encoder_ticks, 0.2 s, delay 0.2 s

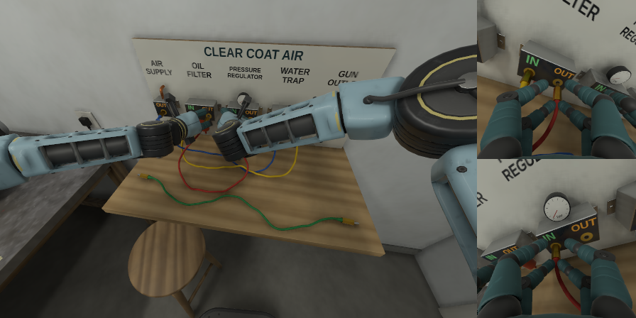R joints 119 -1 -125 91 -138 61 51, 631 55 142, 93 7 -35, -9 -91 -40, 23, tips 19 -20 131, 19 19 131, -19 8 131, -19 -10 131. L joints 100 57 -106 117 -159 47 19, 626 163 142, 92 -20 -35, -4 -91 41, 23, tips 19 20 131, 19 -19 131, -19 -8 131, -19 10 130. Torso joints 637. Base. Head 4 45. Camera 136 7 459, 70 5 -71, 7 -100 0
3407,2039,622,3081,482,2746,2625,23,19,-20,131,19,19,131,-19,8,131,-19,-10,131,3186,2691,846,3376,242,2580,2265,23,19,20,131,19,-19,131,-19,-8,131,-19,10,130,637,0,0,2048,2093,2559

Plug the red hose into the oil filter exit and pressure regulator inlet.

3407,2040,622,3083,482,2745,2625,24,19,-20,131,19,20,131,-19,-40,80,-19,39,81,3198,2671,831,3343,247,2564,2270,23,19,20,131,19,-20,131,-19,40,81,-19,-37,83,637,0,0,2048,2093,2559
